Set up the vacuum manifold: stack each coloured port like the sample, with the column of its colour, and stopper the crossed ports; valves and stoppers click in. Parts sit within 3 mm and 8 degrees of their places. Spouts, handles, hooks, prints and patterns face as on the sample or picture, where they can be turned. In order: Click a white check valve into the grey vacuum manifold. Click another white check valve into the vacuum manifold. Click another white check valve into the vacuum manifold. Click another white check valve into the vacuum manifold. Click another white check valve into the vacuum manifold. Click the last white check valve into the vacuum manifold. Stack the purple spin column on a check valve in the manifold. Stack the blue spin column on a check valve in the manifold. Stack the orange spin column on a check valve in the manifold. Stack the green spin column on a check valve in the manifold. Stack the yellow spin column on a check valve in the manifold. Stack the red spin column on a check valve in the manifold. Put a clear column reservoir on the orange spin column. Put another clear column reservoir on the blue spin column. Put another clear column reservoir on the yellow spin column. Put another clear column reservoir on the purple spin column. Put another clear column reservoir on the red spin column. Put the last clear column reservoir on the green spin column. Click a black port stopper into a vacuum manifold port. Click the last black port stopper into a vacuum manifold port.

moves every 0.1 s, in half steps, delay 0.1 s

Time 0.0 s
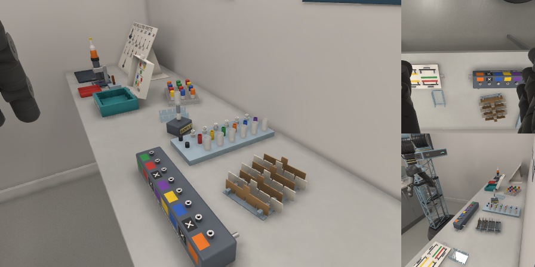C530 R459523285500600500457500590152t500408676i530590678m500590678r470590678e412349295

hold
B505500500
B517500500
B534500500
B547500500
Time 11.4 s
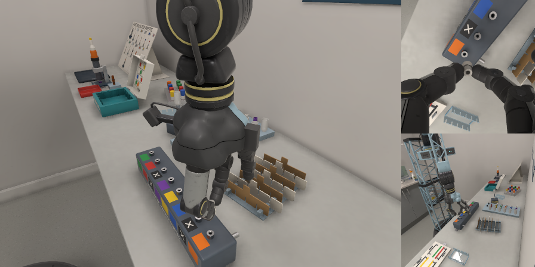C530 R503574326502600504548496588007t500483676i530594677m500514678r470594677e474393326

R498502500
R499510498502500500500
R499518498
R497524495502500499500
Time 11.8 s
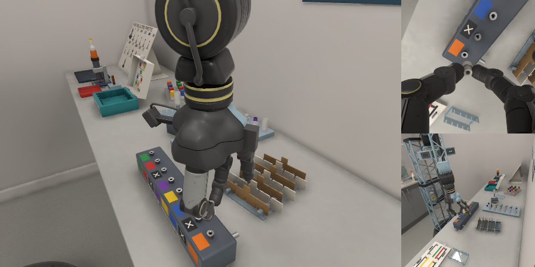C530 R503575326502600504548495588007t500483676i530595676m500514678r470595676e474393325

R499524496502500499500
R499514496
hold
R500500502
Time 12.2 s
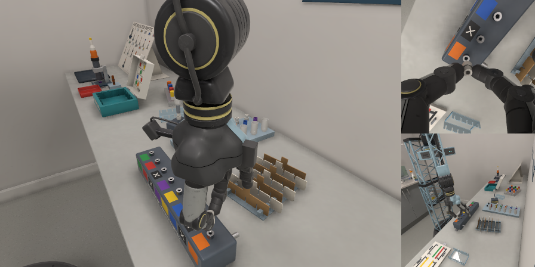C530 R503579325502600506548494588007t500483676i530595676m500514678r470595676e475397322

hold
hold
hold
R500510500
R500520498
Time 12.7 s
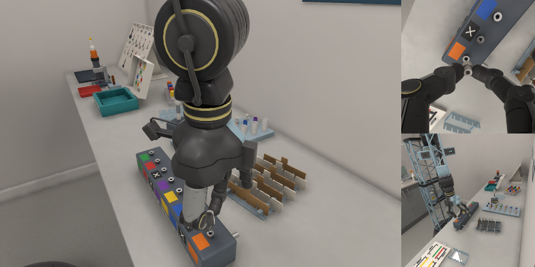C530 R503579325503600506548494588007t500483676i530595676m500514678r470595676e475397322

R500524498
R502518499502500500500
R500516502
R500514500500500500500
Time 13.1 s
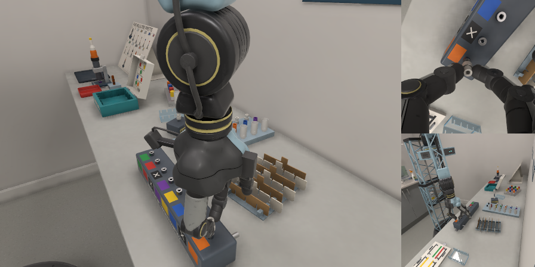C530 R503583325502600506548494588007t500483676i530595676m500514678r470595676e476401321

hold
R500502500
hold
hold
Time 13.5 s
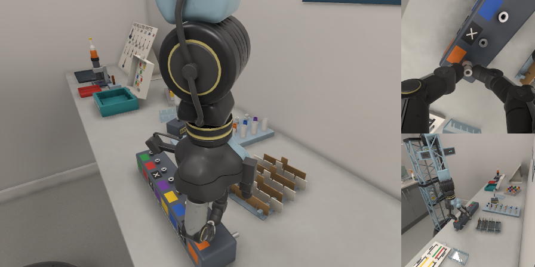C530 R503585325502600506548494588007t500483676i530595676m500514678r470595676e477403321

R500508502t500506498m500490496
R498518501t500508497m500488495
R496522501t500509496m500486494
R496528501t500511496m500483493
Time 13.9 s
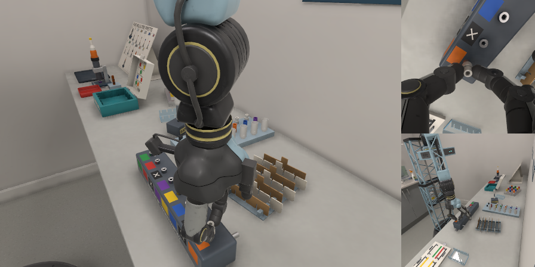C530 R503586324502600506548494588007t500483675i530595676m500514677r470595676e477404320

R498528501t500507498i500503498m500488496r500503498
R497524503t500503499i500508496m500492498r500508496
R500506502t500503500i500513493m500493499r500513493
R500490502i500514492r500514492
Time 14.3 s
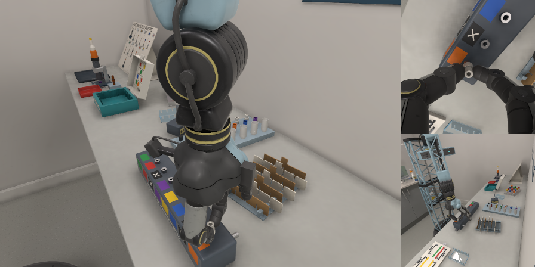C530 R503587324503600506548493588008t500484674i530597675m500515677r470597675e477405320

R500490502i500511493r500511493
Ri500508495r500508495
Rt500506498m500492497
Rt500507497i500501499m500490496r500501499
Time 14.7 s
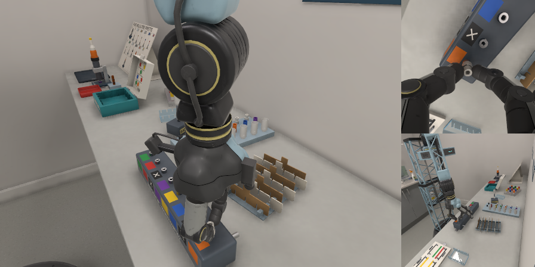C530 R503585325502600506548494588008t500483676i530612667m500514678r470612667e477403320

Rt500506498m500492497
Rt500502499m500498499
R500498500t500499500m500501500
Rm500501500
Rt500499500m500501500
Rt500499500m500501500
R500498500t500496500m500503500
R500484500m500504500
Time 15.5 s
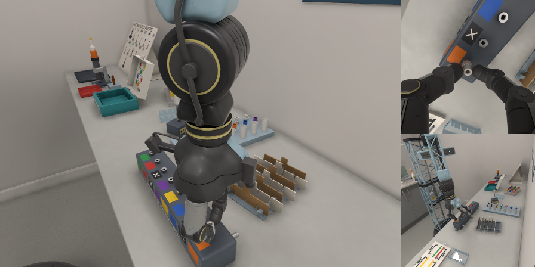C530 R503585325502600506548494588011t500481676i530613666m500516678r470613666e477403320

R499468504i500504498r500504498
R500464518t500499500i500507495r500507495
R500472541i500508494r500508494
R500480568500498500500i500507494m500501500r500507494
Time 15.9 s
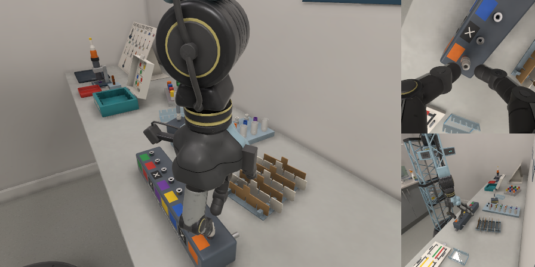C530 R503580326502600506548493588018t500478676i530617664m500519678r470617664e475398322

R501484587500494500500
R499490603500492500500i500503497r500503497
R499492611498492500500i500502498r500502498
R500496615498490500500
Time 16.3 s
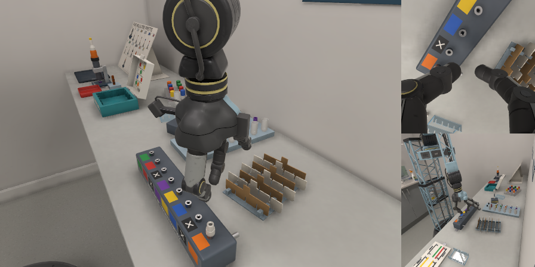C530 R503577343502600506545493589019t500478676i530623658m500520678r470623658e476395335

R500496615500488500500
R501500614500488502500
R501500614500490500500
R500502615498488500500
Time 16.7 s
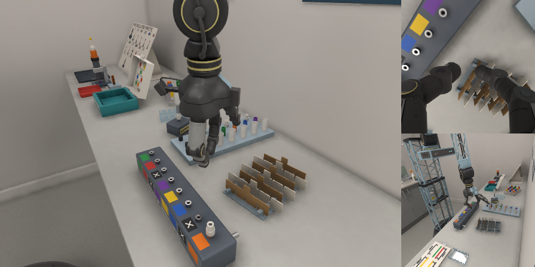C530 R502576366502600506538494592019t500478676i530624657m500520678r470624657e476394357

R498502615498488500500e483510611
R500504615500488500500e480514608
R500506615500488500500e475512601
R501510614500488500500
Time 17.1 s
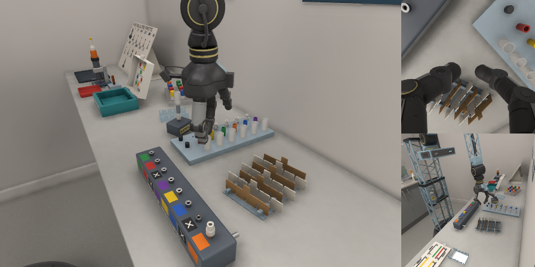C530 R502577391501600505530495595019t500478676i530624657m500520678r470624657e473396379

R501512614498490500500
R501514614499490498500
R501516614500490498500
R499520597500492500500
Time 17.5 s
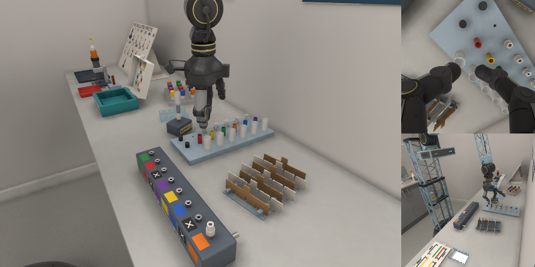C530 R502579415501600504523496597019t500478676i530624657m500520678r470624657e467400399

R501524579
R501526554500498498500
R500524533
R499514512
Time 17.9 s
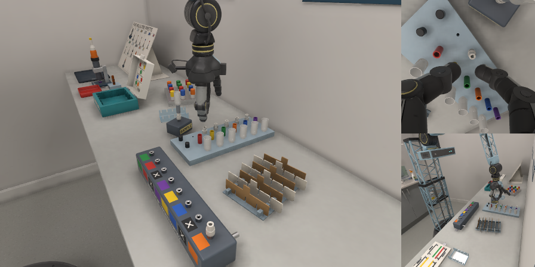C530 R502584432501600504519496598019t500478676i530624657m500520678r470624657e462408412

hold
R500500498
hold
R500502500
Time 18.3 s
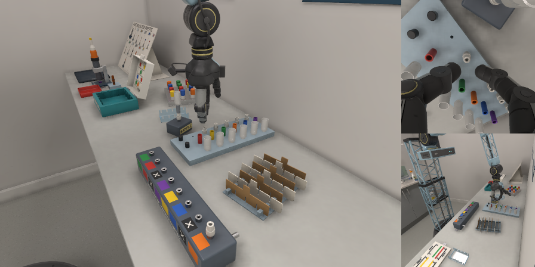C530 R502586433501600504519496598019t500478676i530624657m500520678r470624657e462409413

R500518498
R502534499
R502544499
R502542500
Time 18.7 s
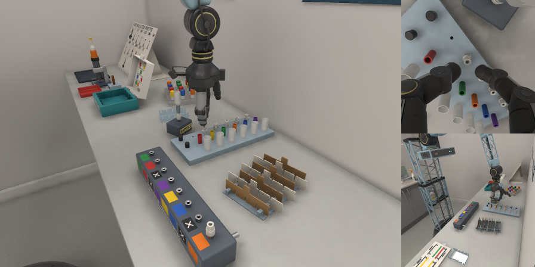C530 R502589433501600504519496598019t500478676i530624657m500520678r470624657e462413413

R498534500
R498524500
R500512500
hold
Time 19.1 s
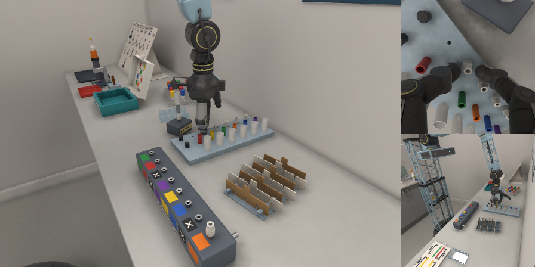C530 R502597433501600504519496598019t500478676i530624657m500520678r470624657e463420413

hold
hold
R498502500t500504500m500496500
Rt500506500m500495500
Rm500495500
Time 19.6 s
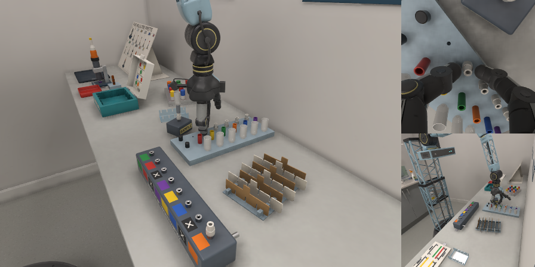C530 R502597433501600504519496598016t500479676i530624657m500518678r470624657e464420413

R500500500t500501500m500499500
Rt500505498i500499502m500493497r500499502
R500498500i500497503m500492497r500497503
R500486500t500505498i500494505m500492497r500494505
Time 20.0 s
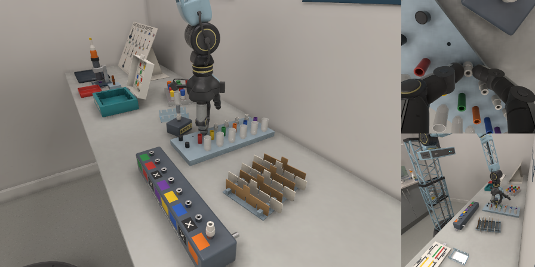C530 R502597433501600504519496598009t500483676i530624657m500515678r470624657e464420413

R500472500i500493506r500493506
R498458491t500506498i500493506m500492497r500493506
R497450479i500492506m500491497r500492506
R495448453t500507497i500495504m500490496r500495504
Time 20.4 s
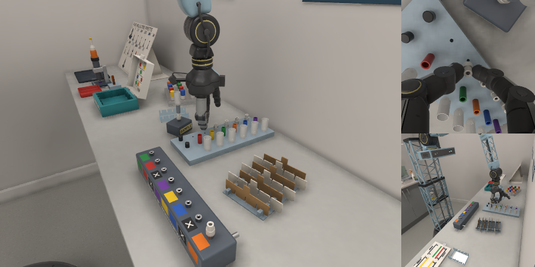C530 R502591432502600504519496598008t500483676i530617664m500514678r470617664e463415412

R494448433500502502500
R491454409t500508497i500496502m500488495r500496502
R488460398500504502500t500509497i500498501m500487495r500498501
R486470391500504500500i500497502m500486494r500497502
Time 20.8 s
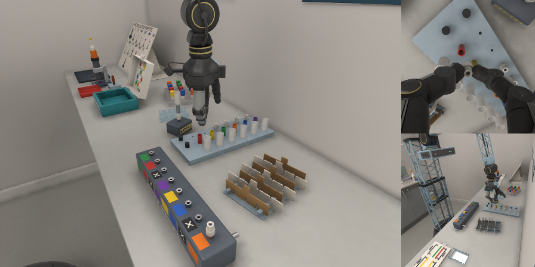C530 R500581417501600504520496598007t500484675i530611668m500514677r470611668e466403403

R486476389500504500500t500510496i500494504m500484494r500494504
R486482388500504502500
R486484388500506502500t500511495m500482492
R486488389t500513495i500496502m500481492r500496502
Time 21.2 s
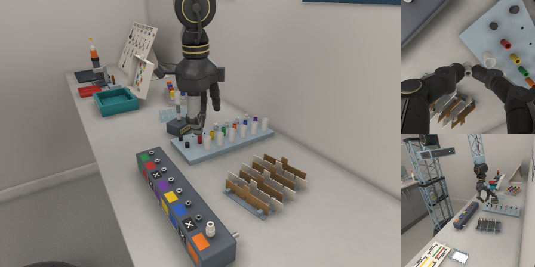C530 R498576394501600504523496597006t500484675i530605671m500514678r470605671e471395385

R486490389500504500500
R486494388500504502500i500496502r500496502
R487498386500506502500i500495502m500480491r500495502
R486502388
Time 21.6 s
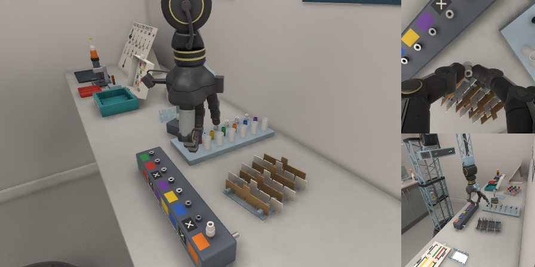C530 R495574371501600504526496597006t500484675i530601673m500514678r470601673e475392364

R486504391500504500500i500496502r500496502
R487510402500504500500i500496502r500496502
R490514417
R493520445
